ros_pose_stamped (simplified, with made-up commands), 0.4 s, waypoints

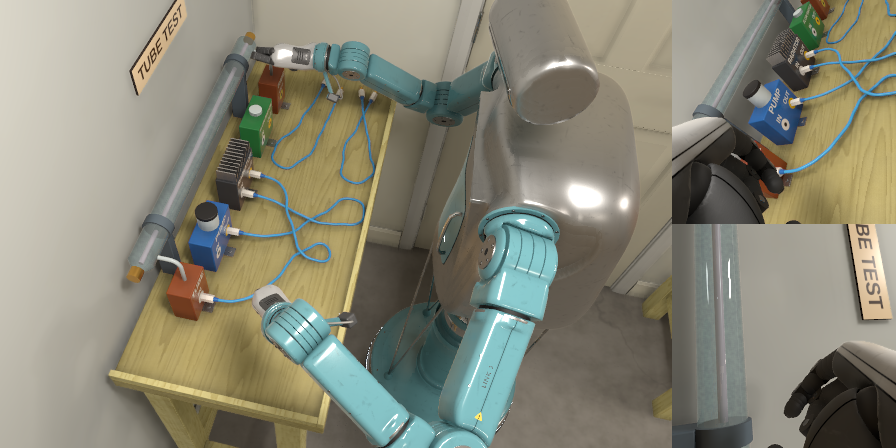R 622 -297 207, 78 -40 -48, 62 56 54, 15, tips 17 26 107, 17 68 107, 6 44 74. L 414 342 177, 0 0 -100, -69 72 0, 15, tips 17 -26 107, 17 -69 107, 6 -43 74. Base. Camera 267 761 1108, 8 -57 -81, -98 -21 5
right_pose: {position: {x: 0.6224, y: -0.2965, z: 0.2066}, orientation: {x: 0.465, y: 0.724, z: 0.050, w: 0.508}}
right_gripper: {position: 0.0150}
right_thumb: {thumb_x: 0.0169, thumb_y: 0.0260, thumb_z: 0.1067}
right_index: {index_x: 0.0173, index_y: 0.0684, index_z: 0.1075}
right_middle: {middle_x: 0.0061, middle_y: 0.0437, middle_z: 0.0740}
left_pose: {position: {x: 0.4141, y: 0.3423, z: 0.1769}, orientation: {x: -0.372, y: 0.928, z: -0.002, w: 0.000}}
left_gripper: {position: 0.0154}
left_thumb: {thumb_x: 0.0173, thumb_y: -0.0256, thumb_z: 0.1066}
left_index: {index_x: 0.0174, index_y: -0.0686, index_z: 0.1075}
left_middle: {middle_x: 0.0060, middle_y: -0.0434, middle_z: 0.0738}
base: {forward: 0.0000, left: 0.0000, turn_left: 0.000}

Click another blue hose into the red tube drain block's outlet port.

right_pose: {position: {x: 0.5619, y: -0.3967, z: 0.1555}, orientation: {x: 0.585, y: 0.708, z: -0.097, w: 0.383}}
right_thumb: {thumb_x: 0.0172, thumb_y: 0.0259, thumb_z: 0.1064}
right_index: {index_x: 0.0172, index_y: 0.0685, index_z: 0.1075}
right_middle: {middle_x: 0.0065, middle_y: 0.0436, middle_z: 0.0743}
left_pose: {position: {x: 0.4142, y: 0.3423, z: 0.1766}, orientation: {x: -0.372, y: 0.928, z: -0.002, w: 0.000}}
left_thumb: {thumb_x: 0.0170, thumb_y: -0.0249, thumb_z: 0.1068}
left_index: {index_x: 0.0175, index_y: -0.0684, index_z: 0.1075}
left_middle: {middle_x: 0.0057, middle_y: -0.0437, middle_z: 0.0737}
base: {forward: 0.0001, left: 0.0000, turn_left: 0.000}
